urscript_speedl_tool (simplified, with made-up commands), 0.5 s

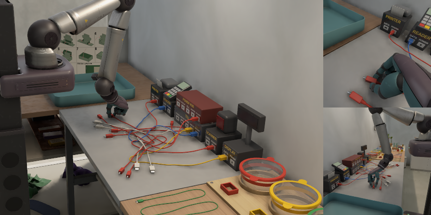R -188 784 1935, -28 91 32, 75 0 66, 3, tips 16 32 124, 16 56 125, 7 44 74, -10 40 66, -21 39 59. Base. Camera 799, 1 36 93, 100 -4 0

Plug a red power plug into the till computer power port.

speedl(in_tool([0.000, -0.001, -0.001, 0.00, 0.00, 0.00]), a=5)
rq_move(255)
set_thumb([-0.001, -0.003, 0.001])
set_index([0.000, 0.003, 0.002])
set_middle([0.000, 0.000, -0.007])
set_ring([0.000, 0.000, -0.008])
set_little([0.001, 0.002, -0.007])
set_base([0.000, 0.000, 0.000])
